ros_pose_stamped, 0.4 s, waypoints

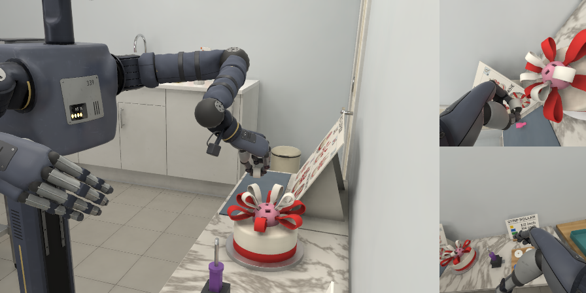R 480 -342 320, 7 76 -64, 100 -9 0, 96, tips 15 -12 123, 21 106 124, 4 106 125, -13 107 122, -28 104 102. L 525 212 174, -11 46 -88, -93 -36 -7, 1, tips 15 -36 125, 16 -60 126, 7 -44 69, -10 -41 62, -21 -39 56. Base. Camera 928 -715 545, -47 84 -29, 87 49 2
right_pose: {position: {x: 0.4798, y: -0.3423, z: 0.3202}, orientation: {x: -0.670, y: -0.610, z: -0.313, w: 0.285}}
right_gripper: {position: 0.0960}
right_thumb: {thumb_x: 0.0150, thumb_y: -0.0121, thumb_z: 0.1230}
right_index: {index_x: 0.0211, index_y: 0.1057, index_z: 0.1242}
right_middle: {middle_x: 0.0040, middle_y: 0.1064, middle_z: 0.1253}
right_ring: {ring_x: -0.0125, ring_y: 0.1067, ring_z: 0.1216}
right_little: {little_x: -0.0281, little_y: 0.1044, little_z: 0.1022}
left_pose: {position: {x: 0.5253, y: 0.2117, z: 0.1736}, orientation: {x: -0.804, y: 0.542, z: 0.180, w: 0.166}}
left_gripper: {position: 0.0007}
left_thumb: {thumb_x: 0.0154, thumb_y: -0.0364, thumb_z: 0.1250}
left_index: {index_x: 0.0160, index_y: -0.0600, index_z: 0.1256}
left_middle: {middle_x: 0.0067, middle_y: -0.0442, middle_z: 0.0694}
left_ring: {ring_x: -0.0095, ring_y: -0.0411, ring_z: 0.0622}
left_little: {little_x: -0.0209, little_y: -0.0393, little_z: 0.0561}
base: {forward: 0.0000, left: 0.0000, turn_left: 0.000}

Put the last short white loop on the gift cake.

right_pose: {position: {x: 0.4800, y: -0.3420, z: 0.3205}, orientation: {x: -0.669, y: -0.610, z: -0.313, w: 0.285}}
right_thumb: {thumb_x: 0.0149, thumb_y: -0.0120, thumb_z: 0.1231}
right_index: {index_x: 0.0211, index_y: 0.1056, index_z: 0.1243}
right_middle: {middle_x: 0.0039, middle_y: 0.1063, middle_z: 0.1253}
right_ring: {ring_x: -0.0126, ring_y: 0.1067, ring_z: 0.1216}
left_pose: {position: {x: 0.6149, y: 0.1053, z: 0.1987}, orientation: {x: -0.862, y: 0.497, z: 0.065, w: 0.076}}
left_gripper: {position: 0.0001}
left_thumb: {thumb_x: 0.0159, thumb_y: -0.0405, thumb_z: 0.1240}
left_index: {index_x: 0.0164, index_y: -0.0562, index_z: 0.1247}
left_middle: {middle_x: 0.0066, middle_y: -0.0441, middle_z: 0.0692}
left_ring: {ring_x: -0.0096, ring_y: -0.0414, ring_z: 0.0622}
left_little: {little_x: -0.0206, little_y: -0.0393, little_z: 0.0559}
base: {forward: 0.0000, left: 0.0001, turn_left: 0.000}
